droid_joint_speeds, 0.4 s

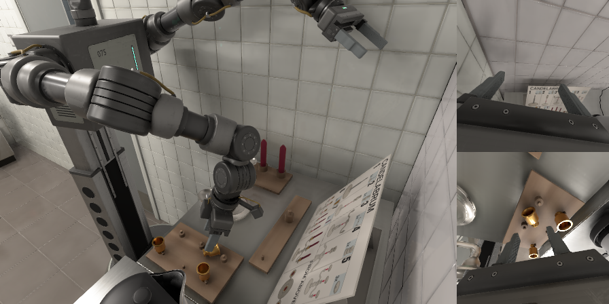R joints 95 19 -131 74 -72 26 -62, 526 -291 956, -33 -14 -93, 40 -92 -1, 55. L joints 116 -22 132 31 47 3 47, 848 6 1369, 75 -40 -53, -46 -89 2, 110. Torso joints 854. Camera 742 -690 1507, -29 79 -54, 95 31 -5

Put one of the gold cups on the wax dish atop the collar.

[-0.06, -0.10, -0.05, -0.15, 0.00, 0.04, -0.08, 0.50, -0.03, 0.04, 0.01, -0.07, 0.00, 0.03, 0.00, 0.00, 0.000]
